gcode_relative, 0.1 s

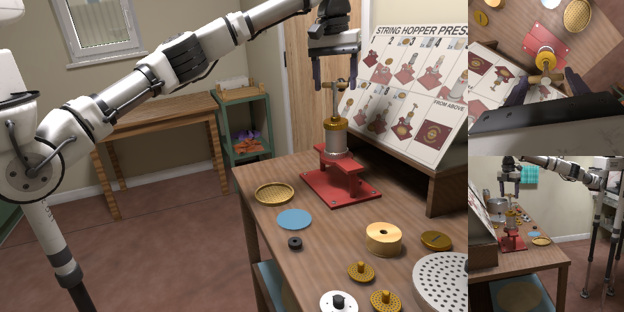R 850 279 284, 0 0 -100, -85 53 0, 72. Base. Camera 593 -474 467, -2 92 -40, 99 -5 -15

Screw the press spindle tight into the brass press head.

G91 G1 X0.0 Y0.0 Z0.0 A0.0 B0.0 C10.8 S72.3
